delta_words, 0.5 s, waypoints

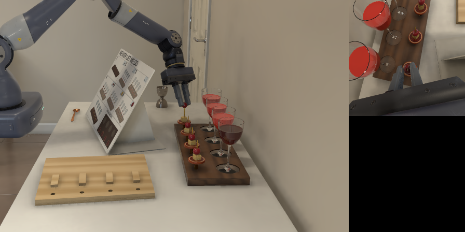R 47 407 1414, 26 87 -43, -86 0 -51, 18. Base. Camera 1348, 1 31 95, 100 -3 0

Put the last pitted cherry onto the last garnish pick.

R down 27 close 6 B500500500
